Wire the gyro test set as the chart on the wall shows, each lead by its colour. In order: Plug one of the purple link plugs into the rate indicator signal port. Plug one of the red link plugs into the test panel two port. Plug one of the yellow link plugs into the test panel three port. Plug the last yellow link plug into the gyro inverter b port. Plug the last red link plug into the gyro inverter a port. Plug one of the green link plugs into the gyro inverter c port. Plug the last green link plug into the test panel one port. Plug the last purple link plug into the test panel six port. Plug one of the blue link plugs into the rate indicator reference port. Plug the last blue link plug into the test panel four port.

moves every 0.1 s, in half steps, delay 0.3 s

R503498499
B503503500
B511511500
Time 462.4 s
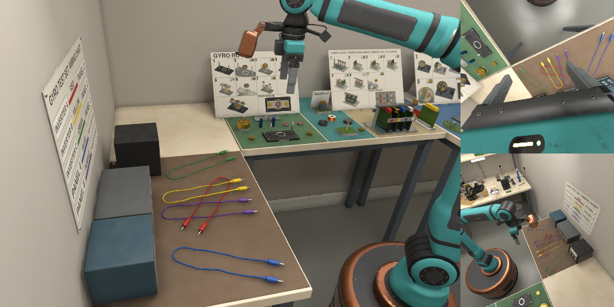C531 R544581482500600500502500400110

B521522500
B531533501
B538540501
B542545501
B542545501
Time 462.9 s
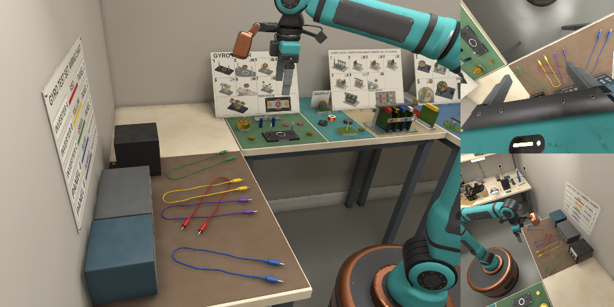C531 R536581474500600500502500400110

B539543501
B534536501
B526528500
B516517500
hold
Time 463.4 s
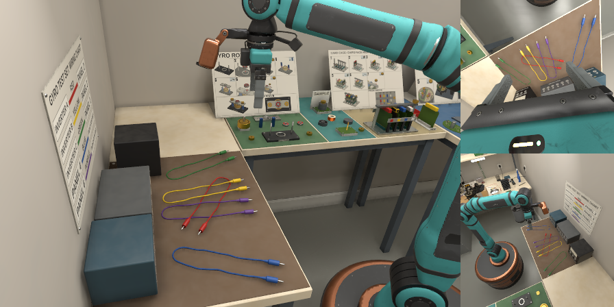C531 R516581451500600500502500400110

hold
hold
hold
hold
hold
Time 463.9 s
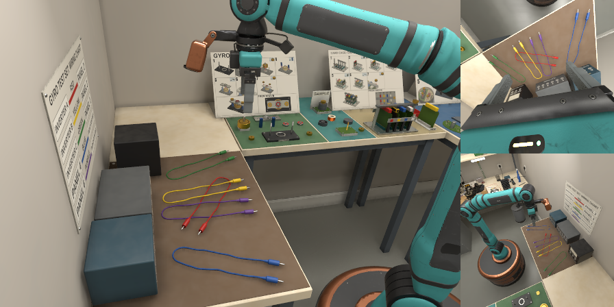C531 R513580447500600500502500400110

hold
R501504498501508503500
R500510500501520503500
R498522503502540508500
R497534505503560511500
R496544507504574512500
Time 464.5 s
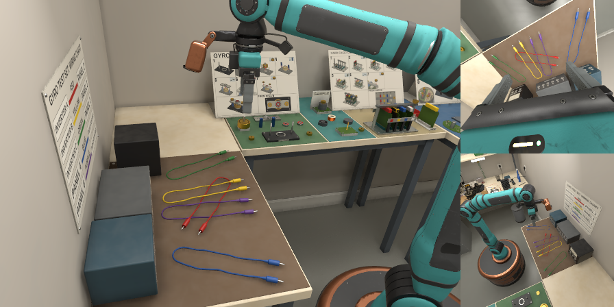C531 R513581447500600500499500400110

R495552508506584513500
R496556510509588513500
R496558510510588514486
R498560511511588512500
R498564511512588510485
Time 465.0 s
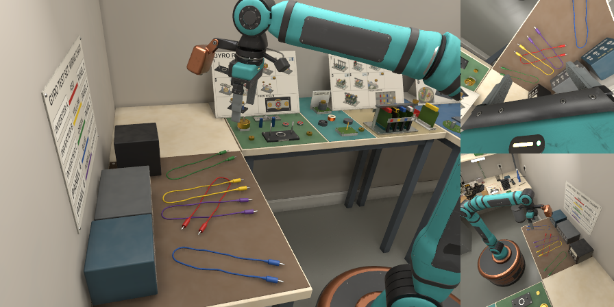C531 R511590448494600504455501411110

R499566513512590507500
R501568513513590506487
R504570512514590504500
R505572510515590502486
R505572510516588501500
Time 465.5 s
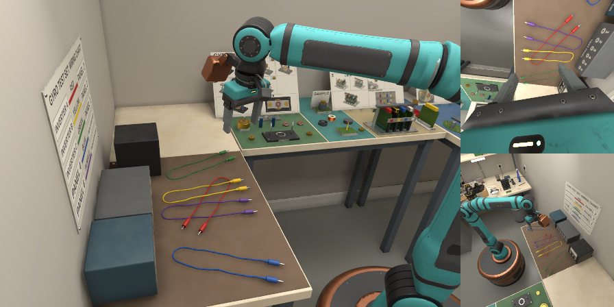C531 R511602451494599516413502451068

R505574510516588501486
R506572509519588500500
R509572508520588498486
R512570507522588495500
R512572507522588490500
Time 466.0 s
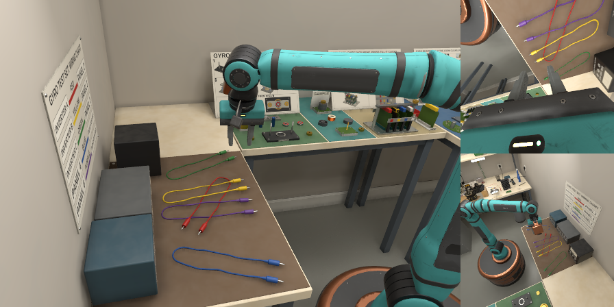C531 R511618453507596527401503513030

R513570506524588489500
R514570504523588486500
R515570502522586483500
R514570500519586481500
R514574500518584478500
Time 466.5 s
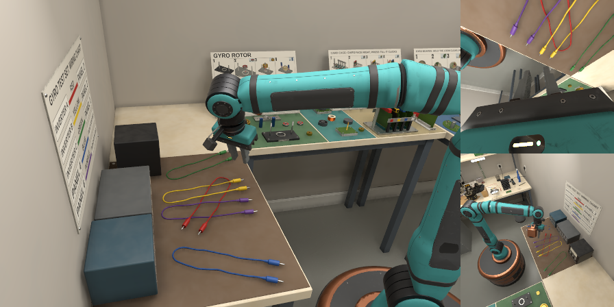C531 R513630454527591531421502561026

R514578497514582478500
R512578496511574479500
R510576495507564481500
R509564496505546484500
R507552497504528490500
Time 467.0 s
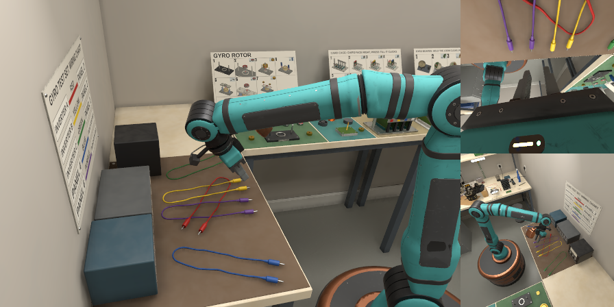C531 R516646454554582517469500595026

hold
R504516498501506498500
hold
R501500498
hold
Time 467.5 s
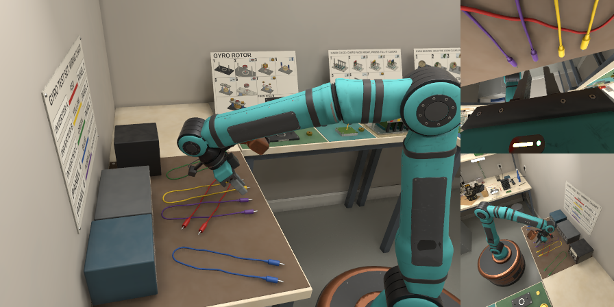C531 R516654454561579510485500599026

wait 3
R504496498
hold
hold
R507518500500502500500
R510540499498504499500
R512552500
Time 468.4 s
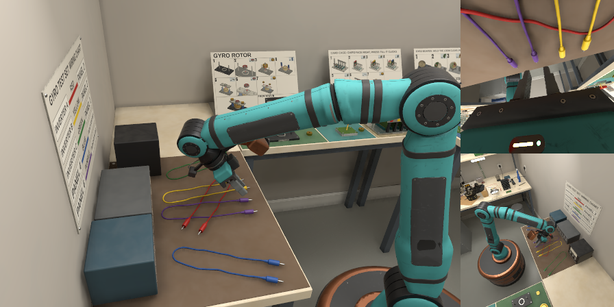C531 R517654454561579509485500599026

R507548500
R506534499
R503520499
hold
hold
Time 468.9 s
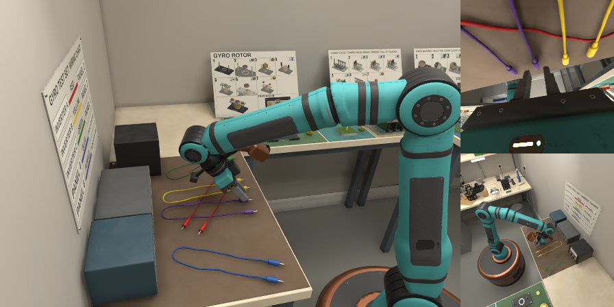C531 R518662454561579508487501599026

R501500498
R501498498500500500474
hold
hold
hold
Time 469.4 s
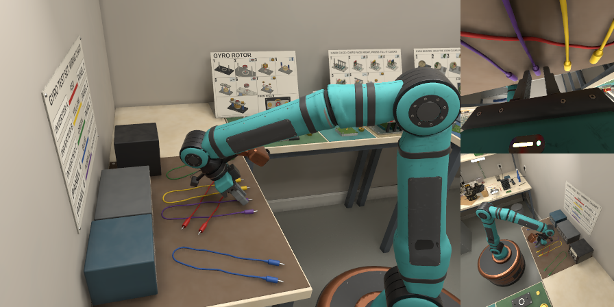C531 R518663454561579508487501599026

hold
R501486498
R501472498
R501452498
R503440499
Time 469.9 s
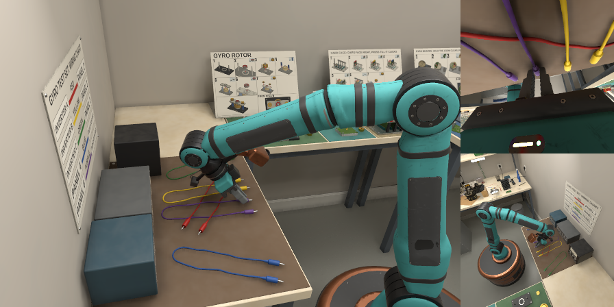C531 R518663454561579508487501599012

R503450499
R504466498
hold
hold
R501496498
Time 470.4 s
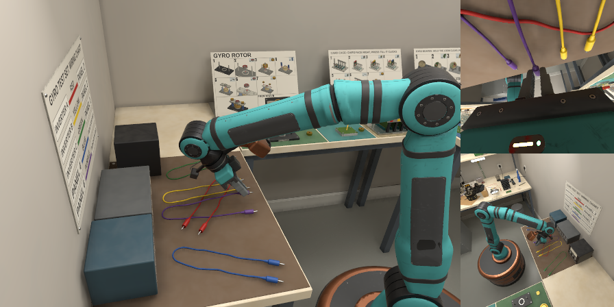C531 R518655454561579508487501599008

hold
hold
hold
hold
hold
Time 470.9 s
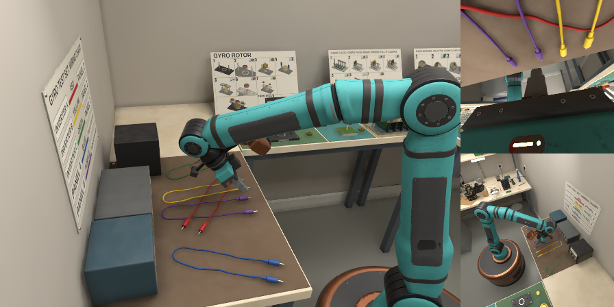C531 R518655454561579508487501599000

hold
R499504509501490498526
R498514518503480495500
R498526518503480495500
R500536512
R502540504
R502538501
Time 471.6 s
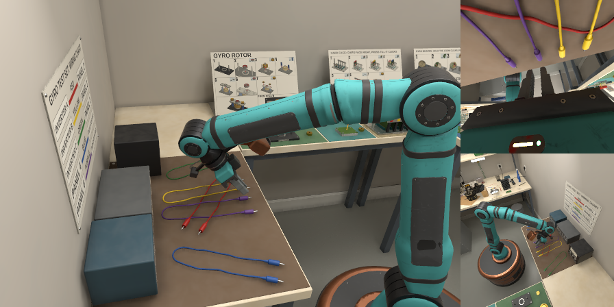C531 R517656455562578511482500598026

R503530499
R501520498
hold
hold
hold
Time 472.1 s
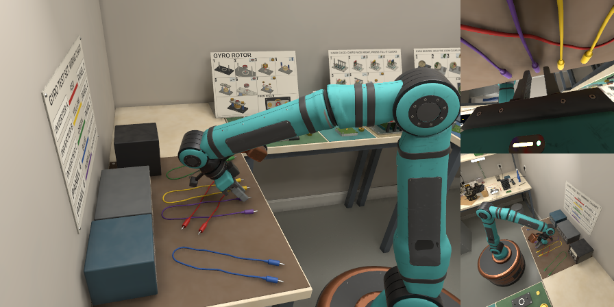C531 R517663457562577514478500597026

R501498498500500500474
hold
hold
hold
hold
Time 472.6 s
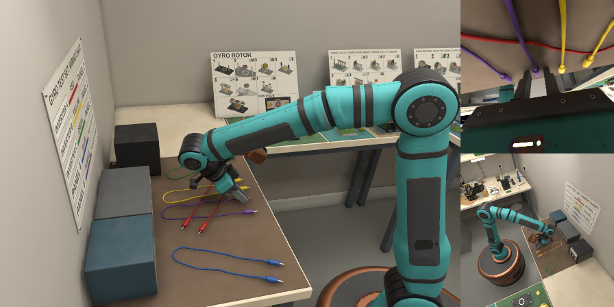C531 R517664457562577514478500597012

hold
R503486499
R503472499499500502500
R503452499
R503440499
R501450498
R501466498
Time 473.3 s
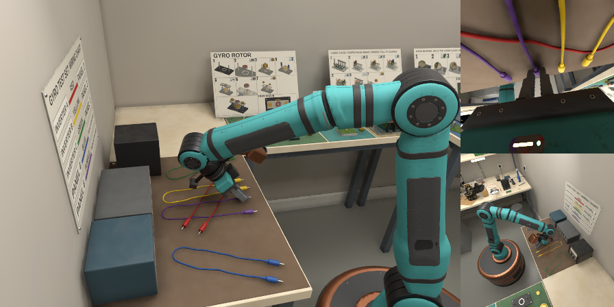C531 R517661457562577514478500597012

hold
hold
R503496499
hold
hold
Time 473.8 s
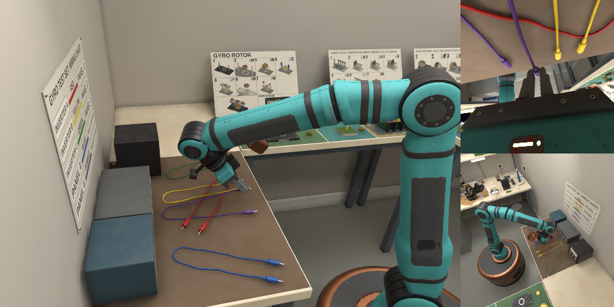C531 R517655457562577514478500597012

hold
R499484502500492500500
R494472506500484500500
R486460515500464500500
R480458525499446502500
R474460531499430502500
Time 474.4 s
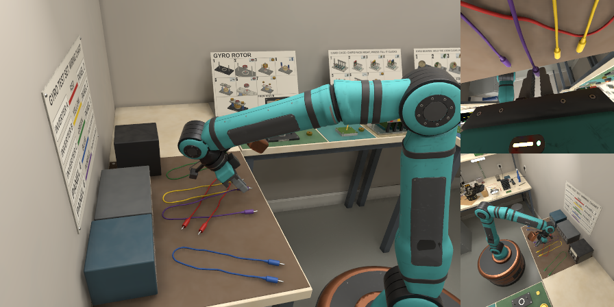C531 R517653457561577516473501596012

R469466535499422502500
R465470537499418502500
R463474536499416502500
R462476535499416502500
R460478534498414503500
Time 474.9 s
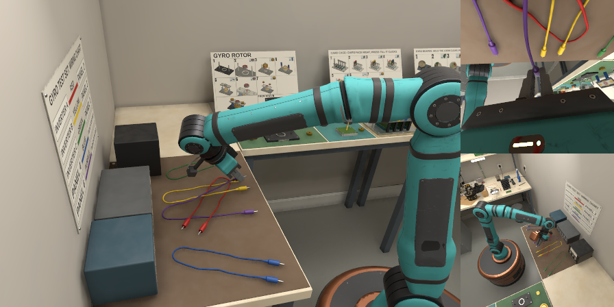C531 R512647463550578537438502579012

R458478533498414503500
R458480533498414503500
R457480532499414502500
R454480532499416502500
R452480531499416502500
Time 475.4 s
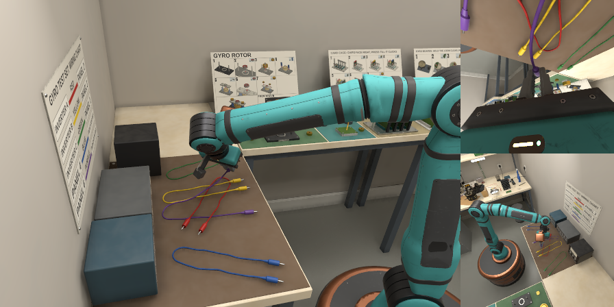C531 R503643470520580557404503529012

R451480533498416503500
R448478534498414503500
R445478534495414504500
R444476536495416504500
R442476537495420504500
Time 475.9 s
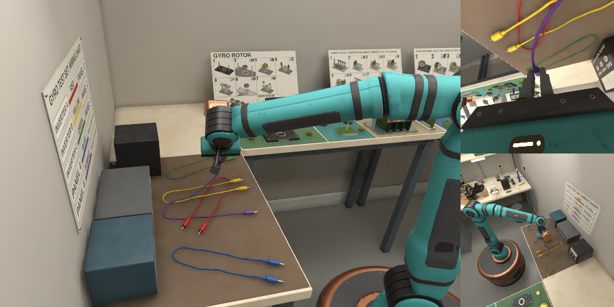C531 R494640476488581558403503475012

R441476538495426504500
R441478538497430505500
R445482539497434505500
R449486536499436506500
R453486534499438506500
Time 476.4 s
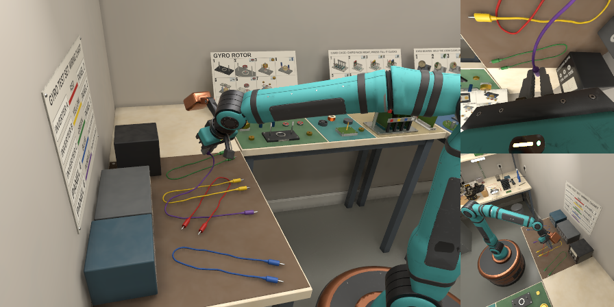C531 R484636482464583543424501435012

R455490531500440507500
R459492528503440507500
R460494527503440507500
R464496524504440509500
R464498524504438509500
